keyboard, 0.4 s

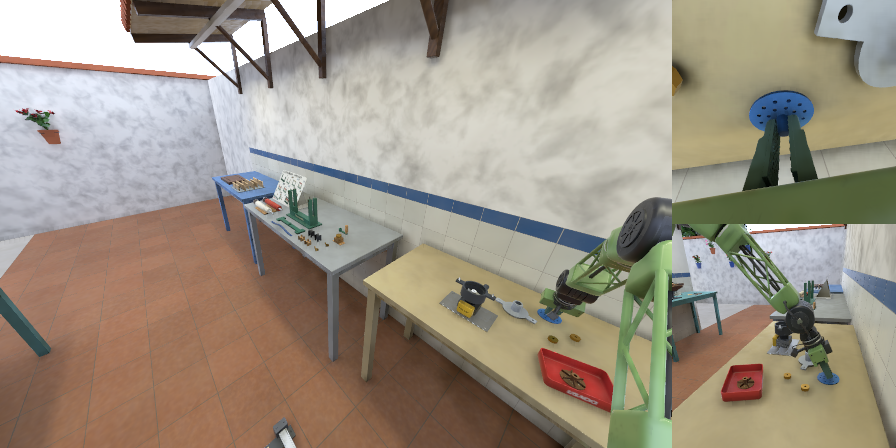R 878 733 668, 27 90 34, -77 -1 64, 13. Base. Camera 740, 0 43 90, 100 0 0

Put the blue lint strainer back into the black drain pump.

> a15 r29 w1 q1 x2
